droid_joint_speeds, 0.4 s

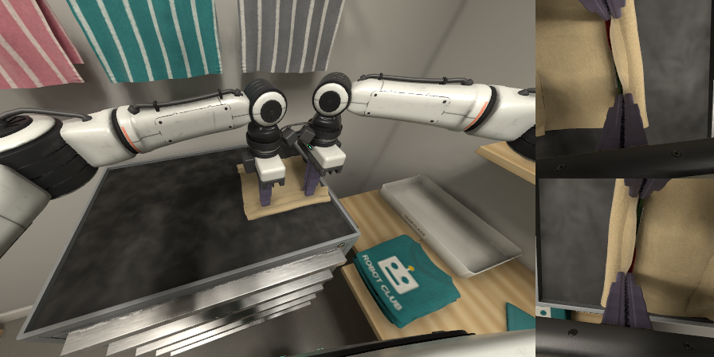R joints 98 40 -96 101 96 -88 -38, 463 -171 993, 0 0 -100, 99 14 0, 2. L joints 92 4 -87 81 91 -93 -4, 445 -45 993, 0 1 -100, -99 -14 -1, 2. Torso joints 401. Base. Head -8 45. Camera 150 -11 1372, 70 -10 -71, -14 -99 0

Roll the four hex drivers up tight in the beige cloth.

[-0.02, -0.06, 0.01, -0.12, 0.00, 0.00, -0.06, 0.98, -0.01, 0.01, 0.01, -0.08, -0.01, 0.01, -0.09, 0.98, 0.000, 0.000, 0.000, 0.000, 0.00, 0.00]
